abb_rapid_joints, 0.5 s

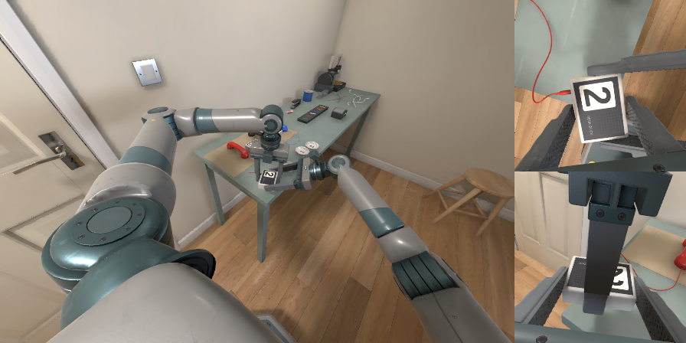R joints 59 -9 -63 62 103 -66 115, 519 347 870, -42 80 -44, 88 47 0, 89. L joints 77 63 -76 120 85 -95 83, 511 352 871, 1 0 -100, 46 -89 0, 73. Torso joints 634. Camera 118 59 1365, 55 49 -68, 67 -75 0
T_ROB_R: MoveAbsJ [59.2,-9.5,-63.1,62.4,103.4,-66.2,114.9], vmax, fine, tool0;
T_ROB_R: g_MoveTo 89.3;
T_ROB_L: MoveAbsJ [76.7,63.0,-75.9,119.5,85.3,-94.8,83.0], vmax, fine, tool0;
T_ROB_L: g_MoveTo 72.9;
Set_torso [634.3];

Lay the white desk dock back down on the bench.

T_ROB_R: MoveAbsJ [59.2,-9.4,-63.1,62.5,103.5,-66.2,115.1], vmax, fine, tool0;
T_ROB_R: g_MoveTo 110.3;
T_ROB_L: MoveAbsJ [76.7,63.1,-75.8,119.5,85.5,-94.8,82.9], vmax, fine, tool0;
T_ROB_L: g_MoveTo 54.6;
